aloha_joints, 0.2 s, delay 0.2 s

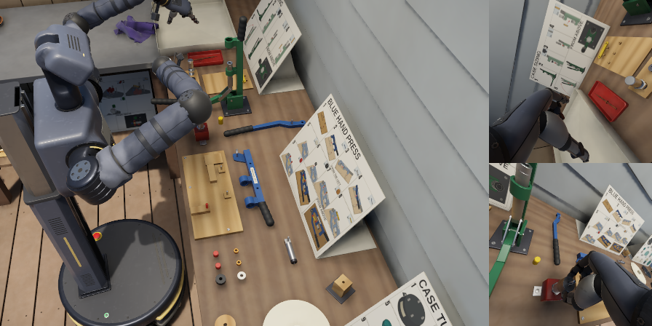R joints 112 -8 -100 97 84 -100 133, 434 101 110, 0 1 -100, 85 -53 0, 14, tips 13 26 124, 15 65 125, 7 45 63, -10 43 56, -22 42 51. L joints -40 88 61 100 75 -71 -16, 491 573 193, 12 43 -89, -96 26 0, 70, tips 15 12 123, 16 -102 125, 6 -43 75, -10 -40 66, -22 -39 59. Torso joints 611. Base. Camera 218 -1043 1172, 21 62 -75, 95 -31 1
[-0.696, 1.539, 1.071, 1.745, 1.301, -1.231, -0.272, 0.73, 0.015, 0.012, 0.123, 0.016, -0.102, 0.125, 0.006, -0.043, 0.075, -0.010, -0.040, 0.066, -0.022, -0.039, 0.059, 1.955, -0.145, -1.752, 1.688, 1.458, -1.746, 2.327, 0.14, 0.013, 0.026, 0.124, 0.015, 0.065, 0.125, 0.007, 0.045, 0.063, -0.010, 0.043, 0.056, -0.022, 0.042, 0.051, 0.611, 0.000, 0.000, 0.000]

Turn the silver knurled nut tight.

[-0.697, 1.540, 1.070, 1.745, 1.301, -1.230, -0.270, 0.73, 0.016, 0.013, 0.123, 0.016, -0.105, 0.124, 0.006, -0.043, 0.075, -0.010, -0.040, 0.066, -0.021, -0.040, 0.058, 1.874, -0.043, -1.685, 1.816, 1.271, -1.687, 2.069, 0.21, 0.014, 0.021, 0.124, 0.015, 0.070, 0.125, 0.007, 0.045, 0.063, -0.010, 0.043, 0.056, -0.021, 0.042, 0.051, 0.612, 0.000, 0.000, 0.001]
